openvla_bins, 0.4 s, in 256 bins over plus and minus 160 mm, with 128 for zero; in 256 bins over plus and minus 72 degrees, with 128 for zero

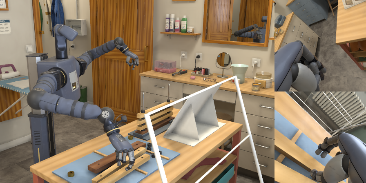R -57 310 1254, -7 98 17, 78 16 -61, 34, tips 15 22 124, 24 71 125, 6 72 125, -10 40 66, -22 39 60. L -30 -171 2209, 3 97 25, -99 -2 17, 0, tips 21 -44 80, 17 -47 124, 6 -44 74, -10 -40 66, -22 -39 60. Base. Camera 687, 0 -97 -26

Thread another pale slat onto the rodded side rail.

126 143 131 127 129 129 91 128 128 128 128 128 128 128 128 128 128 128 128 128 128 128 128 128 128 128 128 128 0 128 128 128 128 128 128 128 128 128 128 128 128 128 128 128 128 128 128
